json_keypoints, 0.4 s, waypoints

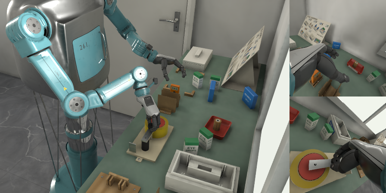R 439 -53 92, 1 1 -100, 77 -64 0, 24, tips 17 27 124, 24 65 125, 7 66 125. L 443 222 193, 65 -50 -58, -61 -79 0, 79, tips 15 0 125, 21 -94 126, 4 -94 126. Base. Camera 774 -898 846, -33 76 -56, 91 41 2
{"right": {"points": [438.1, -54.3, 212.4, 421.9, -38.9, 92.5, 455.5, -66.7, 92.3], "thumb": [16.5, 26.7, 124.1], "index": [24.4, 64.6, 125.5], "middle": [6.7, 66.1, 125.1]}, "left": {"points": [365.5, 282.5, 261.8, 412.5, 183.1, 192.8, 473.4, 261.5, 192.8], "thumb": [15.2, 0.3, 124.7], "index": [20.7, -94.0, 125.9], "middle": [3.9, -93.9, 125.8]}, "base": [0.0, 0.0, 0.000]}

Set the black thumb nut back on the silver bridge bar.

{"right": {"points": [436.9, -54.1, 211.4, 412.8, -47.0, 91.4, 460.9, -59.7, 91.3], "thumb": [16.7, 23.3, 124.2], "index": [23.6, 68.1, 125.7], "middle": [6.9, 68.9, 125.3]}, "left": {"points": [365.2, 282.5, 262.0, 412.2, 183.0, 193.0, 473.2, 261.5, 193.0], "thumb": [15.3, 0.2, 124.7], "index": [20.7, -94.2, 125.8], "middle": [4.0, -94.1, 125.8]}}
